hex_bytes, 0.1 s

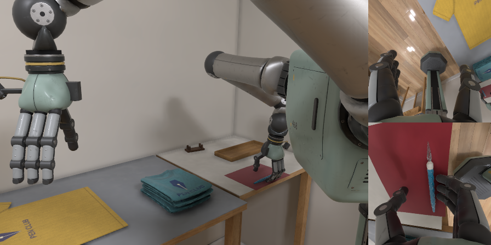R 339 499 1126, -11 99 14, 61 17 -77, 61, tips 0 -56 145, 23 22 147, 0 23 146, -23 22 146. L -225 186 492, 0 100 0, 5 0 100, 126, tips 0 76 145, 23 -74 147, 0 -74 147, -23 -74 147. Base. Camera 521, 0 24 97, 100 0 0

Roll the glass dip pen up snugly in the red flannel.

8268517C98827FB8007DE800800800800800800800800800800800800805802802800800800000800800800800800800800800800800800800800800800
